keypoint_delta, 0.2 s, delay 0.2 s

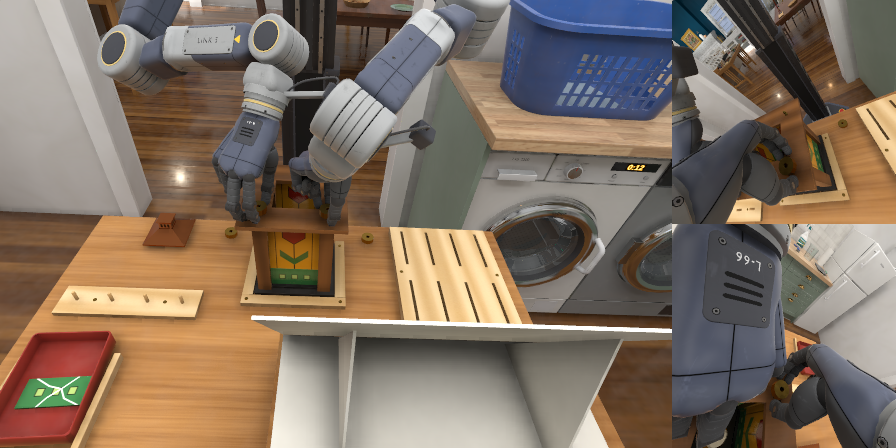R -101 390 470, 0 100 -1, -39 -1 -92, 30, tips 15 24 124, 24 69 126, 6 70 125, -10 41 60, -21 39 56. L 9 390 471, 0 100 0, 30 0 -95, 30, tips 15 -24 124, 24 -69 125, 6 -70 125, -9 -40 62, -22 -39 56. Base. Camera 577, 4 67 74, 100 -6 0

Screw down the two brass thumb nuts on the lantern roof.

R500500500499500506502500495t500500500i500501500m500500500r500500505l500500503 L500500500505500497495500503t500500500i499499500m501500500r500500503l500500503 B500500500
